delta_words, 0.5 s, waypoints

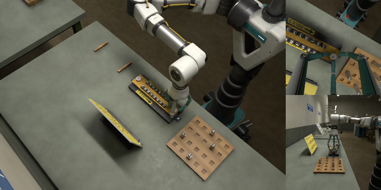R 142 1035 553, 0 100 0, 66 0 -75, 34, tips 0 -22 200, 19 16 200, -19 11 199. Base. Camera 1090, 0 85 52, 100 0 0

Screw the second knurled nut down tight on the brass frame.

R left 1 down 1 away 2 ccw 71 close 1t500500500i500493498m500501500 B500500500
